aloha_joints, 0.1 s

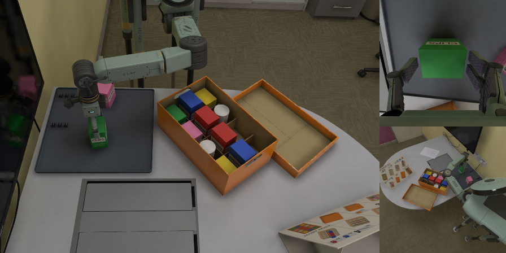R joints 6 108 90 88 72 90 7, 570 -433 99, 0 0 -100, -98 19 0, 90. Torso joints 554. Base. Camera 1389 -469 1098, -55 28 -79, 37 93 6
[0.105, 1.883, 1.578, 1.541, 1.260, 1.573, 0.115, 0.75, 0.554, 0.000, 0.000, 0.000]

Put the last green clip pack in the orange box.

[0.105, 1.883, 1.578, 1.541, 1.260, 1.573, 0.115, 0.60, 0.554, 0.000, 0.000, 0.000]
